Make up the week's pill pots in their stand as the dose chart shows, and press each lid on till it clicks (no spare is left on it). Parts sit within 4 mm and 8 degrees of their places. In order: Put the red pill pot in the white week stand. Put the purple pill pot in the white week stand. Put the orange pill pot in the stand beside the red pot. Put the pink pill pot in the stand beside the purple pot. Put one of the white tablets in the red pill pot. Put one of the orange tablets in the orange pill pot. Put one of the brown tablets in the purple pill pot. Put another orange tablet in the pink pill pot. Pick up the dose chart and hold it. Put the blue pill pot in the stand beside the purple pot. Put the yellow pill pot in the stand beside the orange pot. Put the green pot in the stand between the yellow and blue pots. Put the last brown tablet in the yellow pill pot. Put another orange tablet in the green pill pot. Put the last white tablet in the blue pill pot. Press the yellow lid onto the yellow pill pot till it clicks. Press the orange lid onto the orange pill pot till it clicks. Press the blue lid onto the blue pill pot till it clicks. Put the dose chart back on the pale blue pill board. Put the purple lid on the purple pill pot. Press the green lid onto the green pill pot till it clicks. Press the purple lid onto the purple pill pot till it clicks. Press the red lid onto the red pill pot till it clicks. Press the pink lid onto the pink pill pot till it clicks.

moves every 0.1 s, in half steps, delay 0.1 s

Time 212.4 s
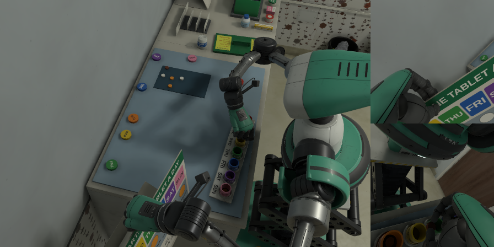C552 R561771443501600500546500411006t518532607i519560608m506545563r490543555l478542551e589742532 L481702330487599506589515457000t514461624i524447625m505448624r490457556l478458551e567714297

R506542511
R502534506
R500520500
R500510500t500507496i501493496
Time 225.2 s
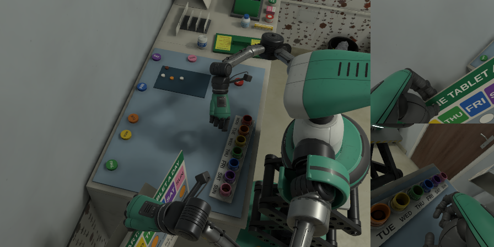C552 R541769457500600499500499400017t517525606i517569608m506543574r490540566l479539559e596739536 L481702330487599506589514457000t514461624i523447625m505447624r490457556l478458551e567714297

R456506590502540499500
R458506588502540499500
R459506587501538502500
R459506585501538502500
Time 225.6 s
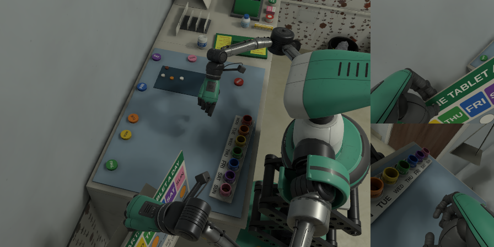C552 R532770476501600500471500404017t517525606i517569608m506543574r490540566l479539559e606736540 L481702330487599506589514457000t514461624i523447625m505447624r490457556l478458551e567714297

R461506585502538499500
R459504585502538499500
R459506587501538502500
R458506590501538502500
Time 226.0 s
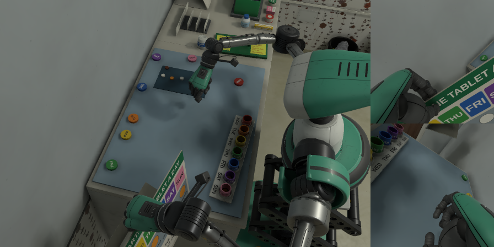C552 R523771494501600500446500416017t517525606i517569608m506543574r490540566l479539559e612735541 L481702330487599506589514457000t514461624i523447625m505447624r490457556l478458551e567714297

R457506592502538499500
R454506596502538499500
R452508596503538501500e491496499
R452510596501536502500e484496497
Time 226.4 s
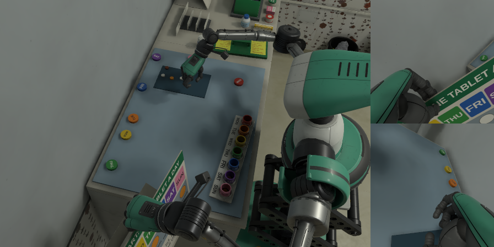C552 R515773512501600500427500431017t517525606i517569608m506543574r490540566l479539559e612734542 L481702330487599506589514457000t514461624i523447625m505447624r490457556l478458551e567714297

R456512590501530502500
R461520580503524501500
R469528562503518501500
R480532544502512499500
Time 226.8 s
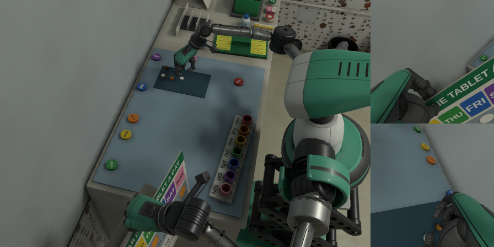C552 R506776531500600499414500450017t517525606i517569608m506543574r490540566l479539559e608735541 L481702330487599506589514457000t514461624i523447625m505447624r490457556l478458551e567714297

R491522522
R498508505501502502500
hold
hold
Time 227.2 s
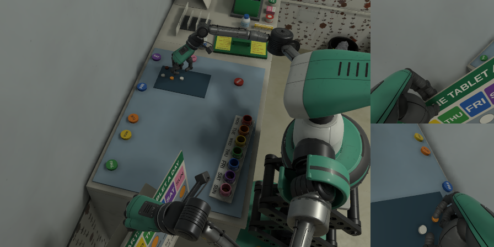C552 R503780537501600500411500455017t517525606i517569608m506543574r490540566l479539559e606736540 L481702330487599506589514457000t514461624i523447625m505447624r490457556l478458551e567714297

hold
hold
R500520500
R500540500
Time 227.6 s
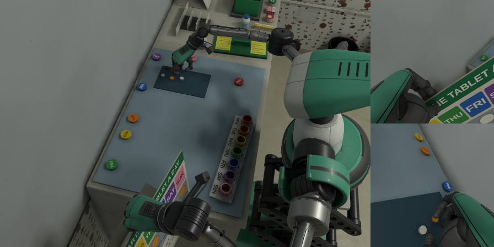C552 R503781537500600500411500455017t517525606i517569608m506543574r490540566l479539559e606736540 L481702330487599506589514457000t514461624i523447625m505447624r490457556l478458551e567714297

R500546500
R500536500t500503500i500497500
R500520500t501505500i501495500
R502510499i501495500
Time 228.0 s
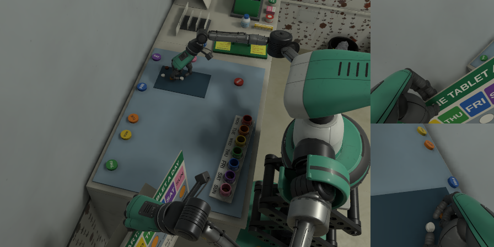C552 R503789537500600500411500455014t517526606i517567608m506543574r490540566l479539559e606739539 L481702330487599506589514457000t514461624i523447625m505447624r490457556l478458551e567714297

Rt500503500i500495500
Ri500495500
Rt500502500i501495500
Rt500502500i501495500
